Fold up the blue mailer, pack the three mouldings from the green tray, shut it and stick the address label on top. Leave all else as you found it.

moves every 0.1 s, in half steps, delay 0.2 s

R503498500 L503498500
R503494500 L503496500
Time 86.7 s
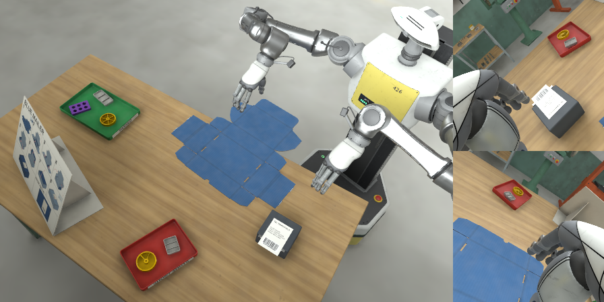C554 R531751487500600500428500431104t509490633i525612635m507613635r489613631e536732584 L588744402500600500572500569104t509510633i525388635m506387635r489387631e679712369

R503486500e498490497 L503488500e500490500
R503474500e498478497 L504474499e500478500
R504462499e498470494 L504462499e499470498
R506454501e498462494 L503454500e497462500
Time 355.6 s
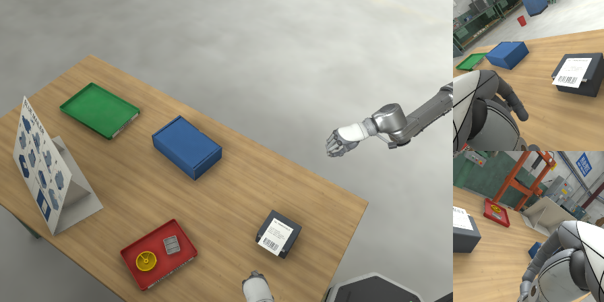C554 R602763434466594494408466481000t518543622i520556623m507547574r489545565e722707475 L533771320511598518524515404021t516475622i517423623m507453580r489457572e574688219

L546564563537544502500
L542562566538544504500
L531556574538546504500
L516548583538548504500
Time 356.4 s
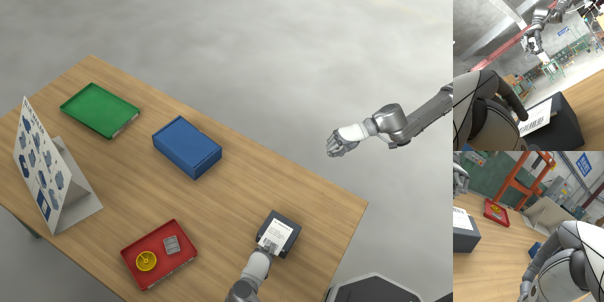C554 R602763434466594494408466481000t518543622i520556623m507547574r489545565e722707475 L543794356534576556463565434021t516475622i517423623m507453580r489457572e574737262

hold
L502498493498500501500
hold
hold
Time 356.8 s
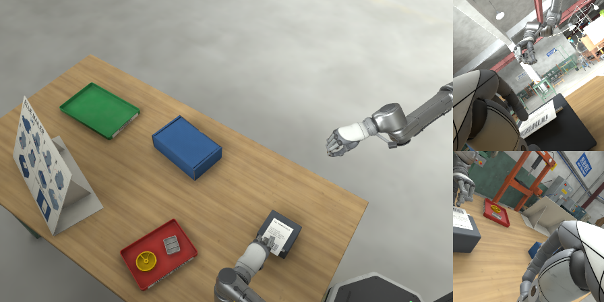C554 R602763434466594494408466481000t518543622i520556623m507547574r489545565e722707475 L544794359537574556459567438021t516475622i517423623m507453580r489457572e573737270

hold
hold
L502496496
L499496496
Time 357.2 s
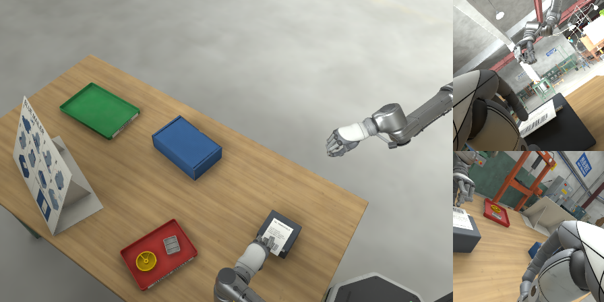C554 R602763435466594494408466481000t518543622i520556623m507547574r489545565e722707475 L543795359537574555459567438021t516475622i517423623m507453580r489457572e573737270

L499498496
hold
hold
hold
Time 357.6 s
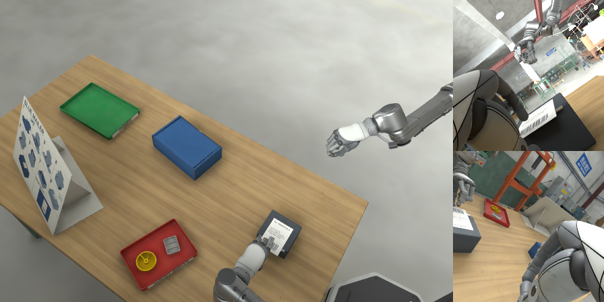C554 R602763434466594494408466481000t518543622i520556623m507547574r489545565e722707475 L543795359537574555459567438021t516475622i517423623m507453580r489457572e573737270

L510496510
L519496521501498502500
L520496523
L516496518
L515498516
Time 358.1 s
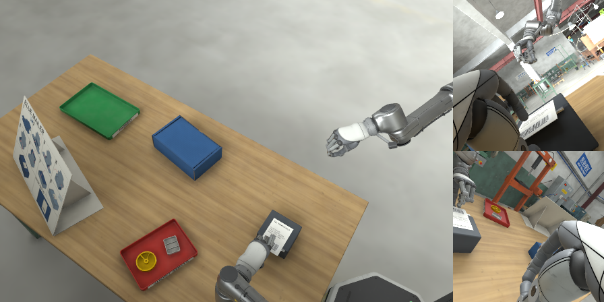C554 R602763434466594494408466481000t518543622i520556623m507547574r489545565e722707475 L545795362536575556459567438021t516475622i517423623m507453580r489457572e574738270

L512498513t500499500i500501500
L505494504t501495500i501505500
L498490494
Li501505500
